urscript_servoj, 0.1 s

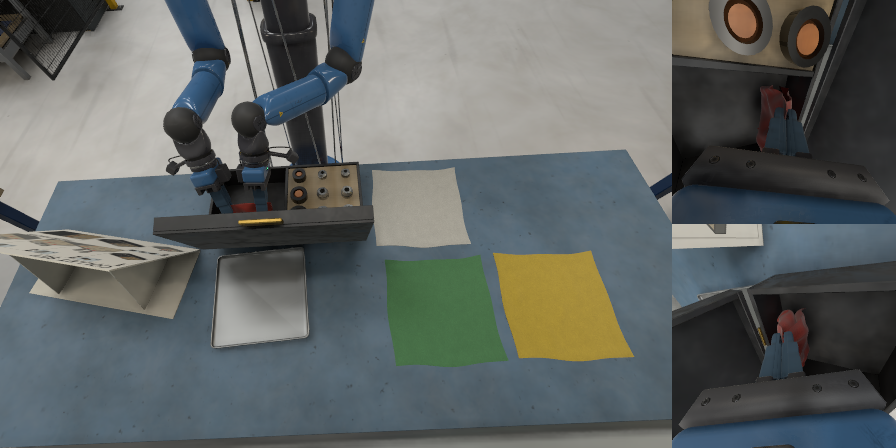R joints 1 -11 117 10 -79 -92, 464 -187 111, 45 16 -88, -89 2 -46, 4. L joints -45 9 96 -16 -82 -48, 468 -94 110, 45 -8 -89, 89 -2 46, 4. Torso joints 802. Base. Camera 889 91 788, -46 0 -89, 8 100 -4
servoj([0.0237, -0.1912, 2.0469, 0.1742, -1.3834, -1.6010]) # right
rq_move(244) # right
servoj([-0.7935, 0.1534, 1.6764, -0.2712, -1.4331, -0.8368]) # left
rq_move(243) # left
set_torso([0.802])
set_base([0.000, 0.000, 0.0000])

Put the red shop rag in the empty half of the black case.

servoj([0.0265, -0.2551, 2.0509, 0.1774, -1.3327, -1.6132]) # right
rq_move(255) # right
servoj([-0.8293, 0.1085, 1.6783, -0.2787, -1.4066, -0.7957]) # left
rq_move(248) # left
set_base([0.000, 0.000, 0.0001])
